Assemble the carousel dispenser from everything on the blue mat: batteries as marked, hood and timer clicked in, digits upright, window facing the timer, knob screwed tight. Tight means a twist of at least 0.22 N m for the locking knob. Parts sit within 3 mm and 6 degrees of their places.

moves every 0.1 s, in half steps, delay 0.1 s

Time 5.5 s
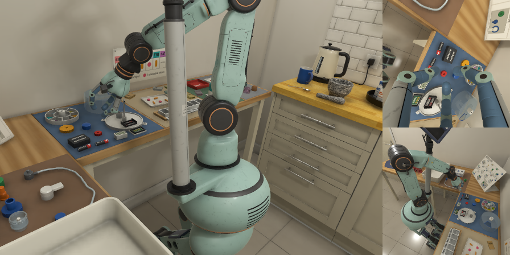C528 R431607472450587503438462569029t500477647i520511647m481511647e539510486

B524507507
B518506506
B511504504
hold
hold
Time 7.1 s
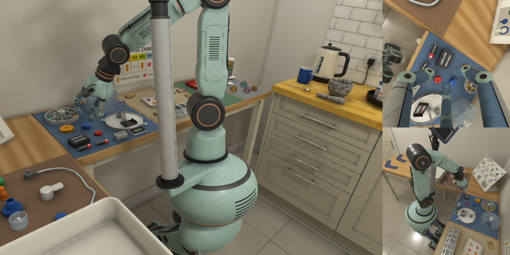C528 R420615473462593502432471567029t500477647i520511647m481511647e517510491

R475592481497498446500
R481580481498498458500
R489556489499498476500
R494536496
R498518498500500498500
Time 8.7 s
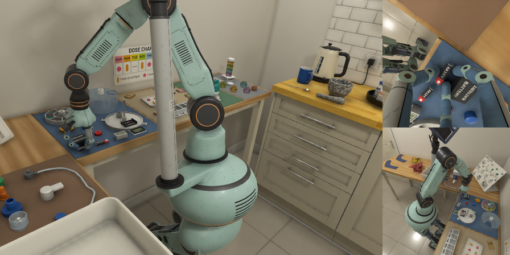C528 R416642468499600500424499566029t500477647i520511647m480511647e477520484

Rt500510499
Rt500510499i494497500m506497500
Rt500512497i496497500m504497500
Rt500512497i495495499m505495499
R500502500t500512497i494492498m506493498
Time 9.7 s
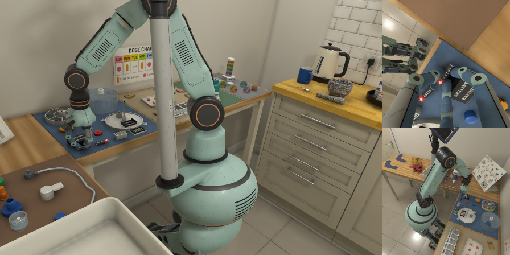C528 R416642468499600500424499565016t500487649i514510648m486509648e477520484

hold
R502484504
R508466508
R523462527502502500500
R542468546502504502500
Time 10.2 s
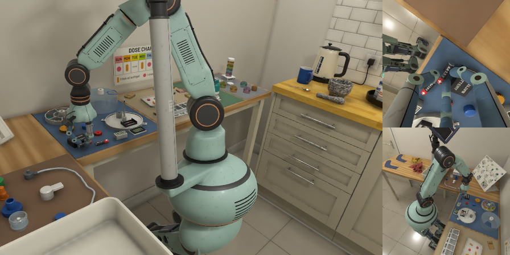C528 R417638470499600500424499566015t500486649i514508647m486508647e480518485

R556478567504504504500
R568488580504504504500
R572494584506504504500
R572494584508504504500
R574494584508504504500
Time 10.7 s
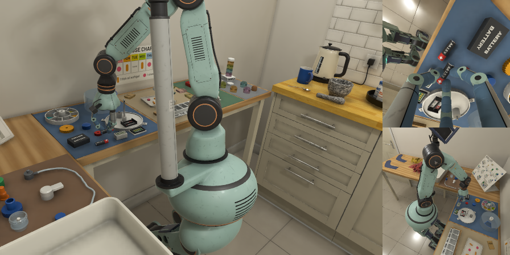C528 R434633490495600504427494568015t500486649i514508647m486508647e499512490

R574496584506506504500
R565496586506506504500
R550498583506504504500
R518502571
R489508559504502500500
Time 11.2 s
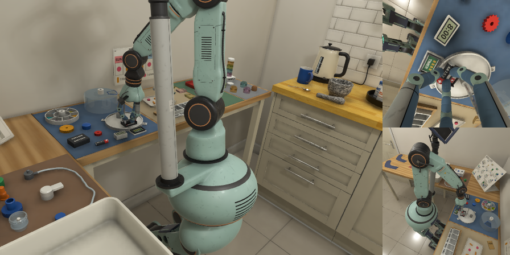C528 R450632512490599508431488571015t500486649i514508647m486508647e515509488

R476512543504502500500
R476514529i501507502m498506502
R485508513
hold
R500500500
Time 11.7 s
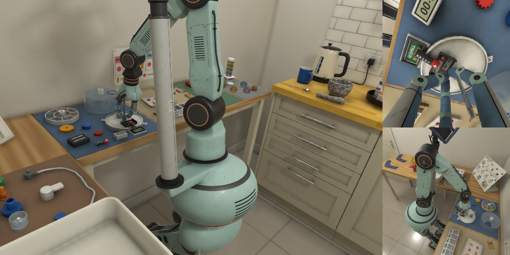C528 R446635521490599510431486571004t500499644i513506647m487506647e507511491

Rt500495502i498500500m502500500
R504488496500494500500t500477504i507504500m493505500
R509470490500484498500
R517462483502460494500
R523462477505432490500t500494500i504502500
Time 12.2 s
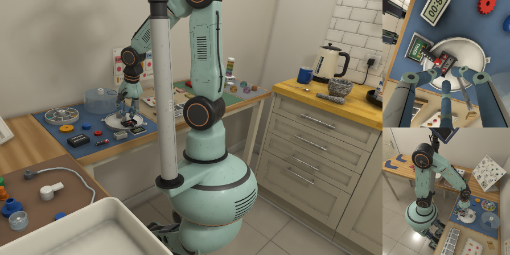C528 R447631519490599509425487565025t500480647i518510647m482510647e511510489

R523470475507414490500
R521478477505412490500
R515490479505412488500
R509508480505416488500
R499524486503418490500
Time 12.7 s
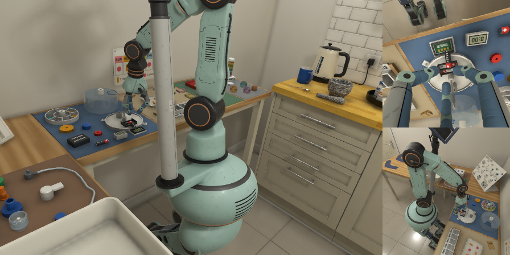C528 R453626513494599508402495483031t500477647i520511647m480512647e521509485

R492536492502420492500
R490538495502440494500
R492534498500466496500
R496522500500484498500
R498508500
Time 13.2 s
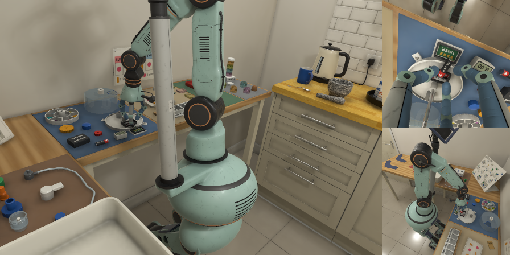C528 R451634511496600507419501441031t500477647i520511647m480512647e513510488

hold
R500500500
hold
R500504500500502500500
R498512500500506500500
R498518500500506500500
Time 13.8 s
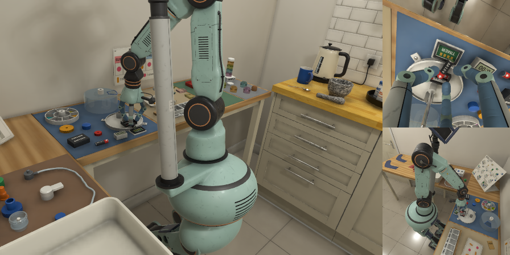C528 R451635511495600507419501441031t500477647i520512647m480512647e511510489

R500520500
R500514500
R500510500
hold
hold
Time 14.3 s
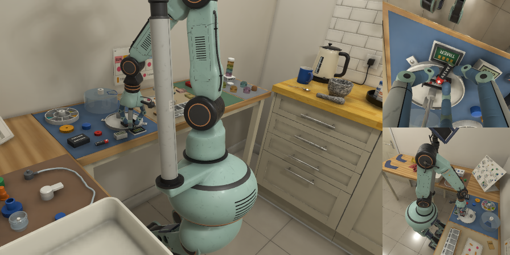C528 R451639511496600507418501443031t500477647i520512647m480512647e507511491

hold
Rt500506502i494497500m506497500
Rt500509500
Rt500510499i494497500m506496500
Rt500513496
Rt500514495i495496499m504496499
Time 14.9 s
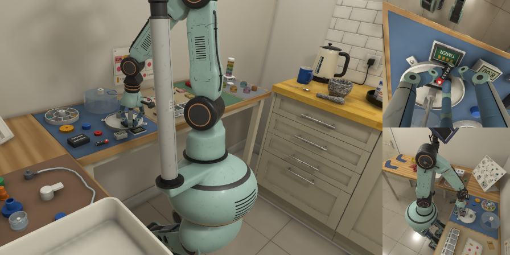C528 R451639511496600507418501443019t500484647i515510648m484510648e507511490

Ri494494498m506494498
Ri493490497m508491496
Ri493487495m508489495
R500502500i494486495m507488495
Rm506488495
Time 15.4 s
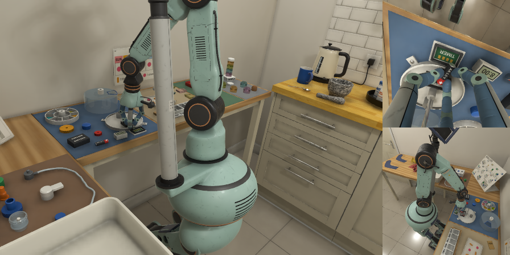C528 R451639511496600507418501443016t500486647i514510648m486510648e507511490

hold
hold
R502490500500514502500
R502478500500532502500
R504472502500556504500
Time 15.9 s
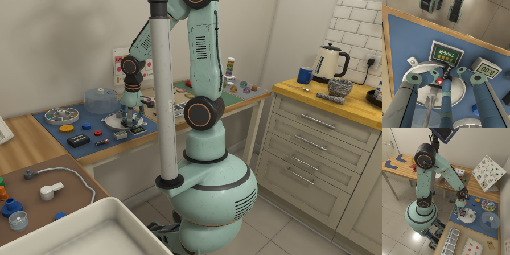C528 R451637511495600507414500449015t500485648i514508648m487508647e508510490

R504474504500574508500
R499482510499584510500
R493492514497586510500
R489498517497588510500
R487500521497588510500
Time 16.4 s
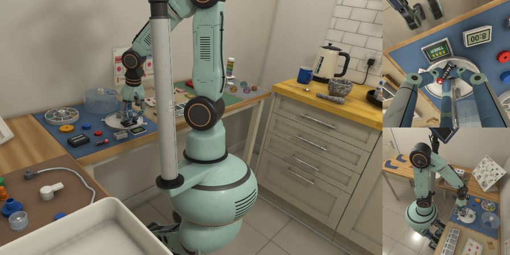C528 R450633514494599510402492519015t500485648i514508648m487508647e513510488

R485502523499582510500
R485504523499570510500
R485510523500544506500
R487516521
R491512512
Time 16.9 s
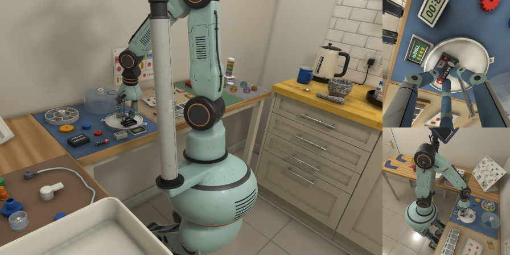C528 R446634520493599513430486571015t500485648i514508648m487508647e509510490

hold
hold
hold
hold
R498502502500502502500
R498506504500504502500
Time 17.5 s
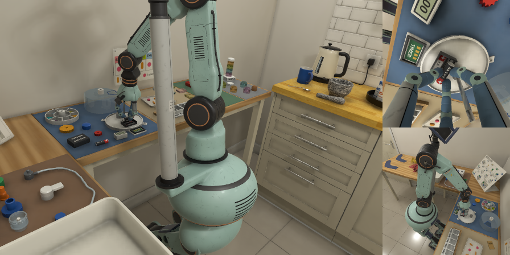C528 R446635521493599513430486570015t500485648i514508648m487508647e506511491

R498508502
R498508500
R498506498
R498504498
R500506498
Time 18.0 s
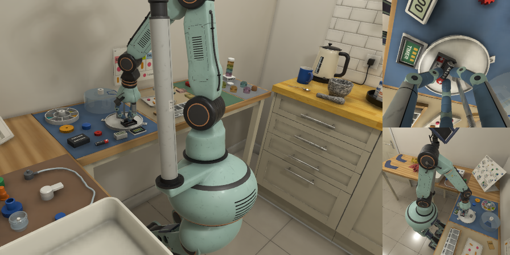C528 R445637521493599513432485571015t500485648i514508648m487508647e504511492

R500506500
R500508500
R500508500
hold
hold
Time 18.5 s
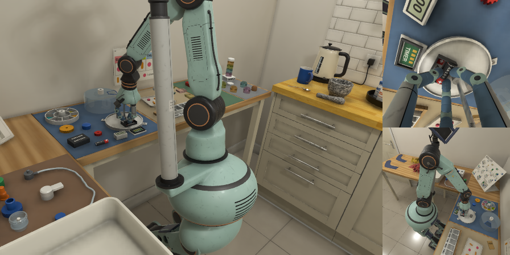C528 R445639521493599513432485571015t500485648i514508648m487508647e503512493

hold
Rt500493499i506503500m494503500
Rt500494498i505503499m495503499
Rt500494498
Rt500495500i505503500m495503500
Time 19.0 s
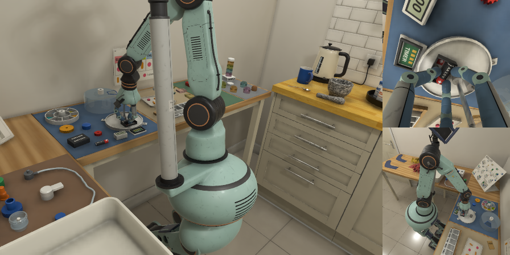C528 R445639521493599513432485571023t500480647i517510647m484510646e503512493

Rt500500501i501501501m499501501
Rt500503500i500500501
Rt500505500i499499500m501499500
hold
Rt500502500
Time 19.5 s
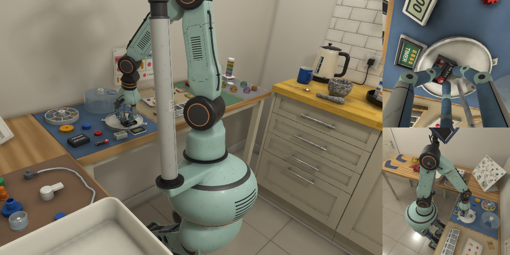C528 R445639521493599513432485571024t500482647i518510647m482511647e503512493

Rt500501500
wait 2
R506480492500492500500t500489500i507504500m493504500
R515460485500478498500
R525452473504452500500
R530456464510428503500
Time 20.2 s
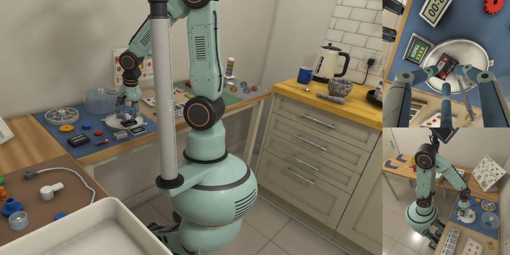C528 R447633519491599513423485562038t500473647i523513647m477513647e508511490

R520468455512416501500
R507478452512414499500
R493490454514414497500
R484498457514416495500
R478502459514414493500
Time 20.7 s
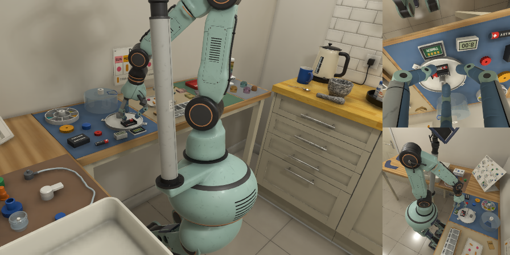C528 R449627505481597514404484479041t500471647i525514647m475514647e526509486

R474504461514414493500
R474506463515414491500
R476506465513414487500
R474506465511414485500
R472506464509416484500
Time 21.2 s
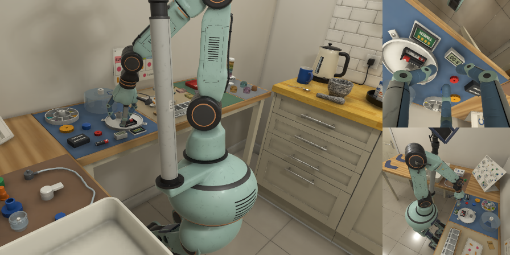C528 R442628495481598511449500414041t500471647i525514647m475514647e519509489

R472506462507414484500
R472506460505414484500
R470508458503412482500
R468510458501414482500
R466518456497418482500
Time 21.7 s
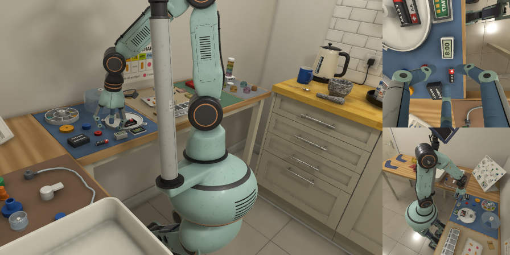C528 R435630485491599505520507402041t500471647i525514647m475514647e508510490

R470528460495428484500
R481534475497450490500
R493532490498472496500
R500520496498488500500
hold
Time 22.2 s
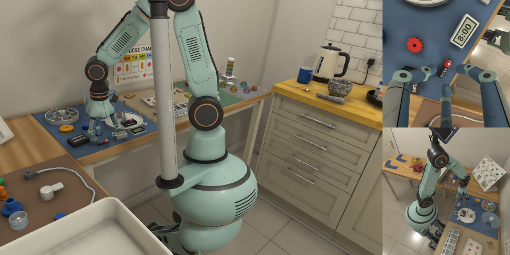C528 R430637478500600500564500423041t500471647i525514647m475514647e492514488

hold
hold
R500512500
R500524500
R500524500500498500500
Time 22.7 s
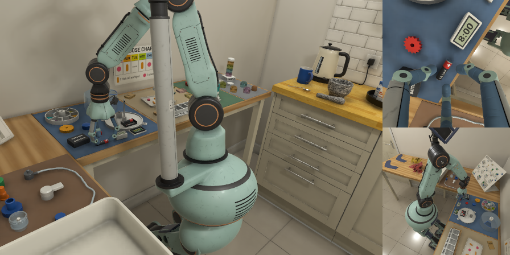C528 R430640478500600500564500424041t500471647i525514647m475514647e490515488

R500516500
hold
hold
hold
Rt500506502i495497501m505497501
Rt500508501
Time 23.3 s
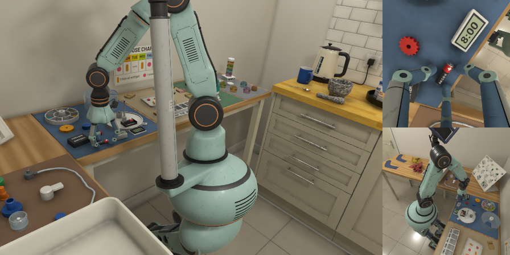C528 R430642478500600500565500424041t500471647i525514647m475514647e488516488

Rt500509500i495497501
Rt500512498i493496499m506496500
Rt500512497i492496498m507496499
Rt500512497
Rt500512496i493496498m507496498
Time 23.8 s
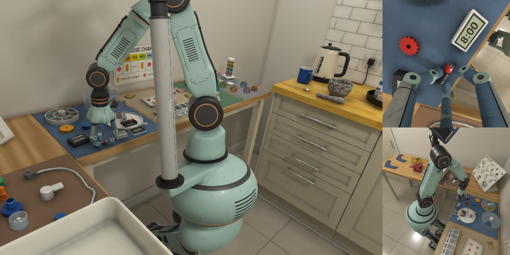C528 R430642478500600500565500424020t500485647i517511648m483511648e488516488

Rt500512497i493493498m508494498
Rt500512496i494491498m507492497
Rt500513495i494489496m507489495
Ri494486494m506487494
Rm506486494
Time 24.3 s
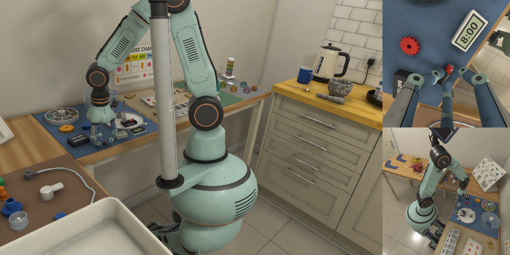C528 R430642478500600500565500424016t500488648i515511648m486511648e488516488

R500500500500502500500
R500482500500510500500
R500462502502522502500
R505450510502548504500
R511450519502574504500
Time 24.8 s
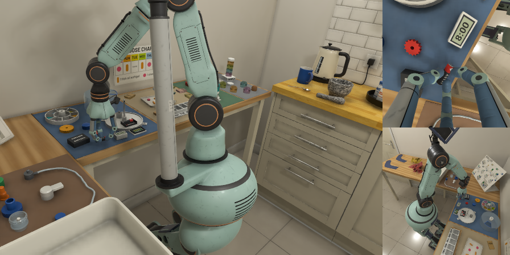C528 R430637478499600501555501416015t500487649i514509647m486509647e491514488

R514462529504586504500
R516480537504586504500
R518494539502586506500
R518500537502586508500
R518504535502586508500
